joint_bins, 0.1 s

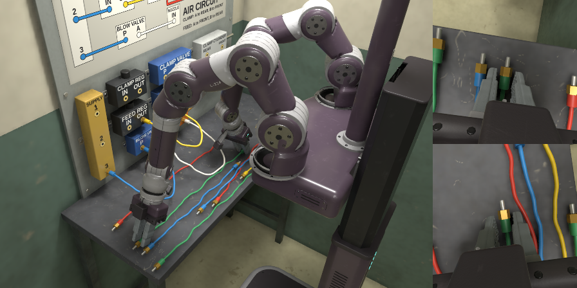R joints -23 39 62 69 -41 33 151, 345 -152 839, -9 -42 -90, -99 1 10, 23. L joints 19 29 77 63 -85 24 152, 346 384 838, -1 42 -91, 100 -1 -1, 23. Torso joints 816. Base. Camera -219 857 1693, 45 -67 -59, -81 -58 3

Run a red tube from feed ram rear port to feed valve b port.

128 128 128 128 128 128 128 76 128 128 128 128 128 128 128 75 128 128 128 128
